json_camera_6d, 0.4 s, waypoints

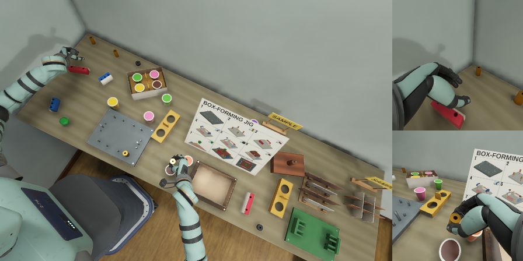R -100 132 829, -60 -8 80, 52 -79 31, 14, tips 13 24 104, 18 50 105, 4 52 105. L -577 -371 957, 34 -19 92, 73 67 -13, 30, tips 13 -18 105, 18 -60 105, 4 -61 106. Base. Camera 964, 11 -30 -95
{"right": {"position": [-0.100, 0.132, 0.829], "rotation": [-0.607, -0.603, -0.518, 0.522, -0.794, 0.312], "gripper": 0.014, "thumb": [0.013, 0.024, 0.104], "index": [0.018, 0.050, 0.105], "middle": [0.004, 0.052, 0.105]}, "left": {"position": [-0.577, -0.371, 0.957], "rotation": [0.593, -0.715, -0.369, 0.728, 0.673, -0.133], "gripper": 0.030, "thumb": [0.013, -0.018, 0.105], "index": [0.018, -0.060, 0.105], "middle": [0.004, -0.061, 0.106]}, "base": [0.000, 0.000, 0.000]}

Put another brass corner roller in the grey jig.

{"right": {"position": [-0.098, 0.132, 0.829], "rotation": [-0.606, -0.603, -0.519, 0.522, -0.794, 0.312], "gripper": 0.000, "thumb": [0.014, 0.040, 0.099], "index": [0.017, 0.041, 0.101], "middle": [0.003, 0.046, 0.103]}, "left": {"position": [-0.576, -0.371, 0.957], "rotation": [0.595, -0.714, -0.369, 0.728, 0.673, -0.131], "gripper": 0.031, "thumb": [0.013, -0.017, 0.105], "index": [0.018, -0.060, 0.105], "middle": [0.004, -0.061, 0.106]}, "base": [0.024, 0.059, -0.103]}
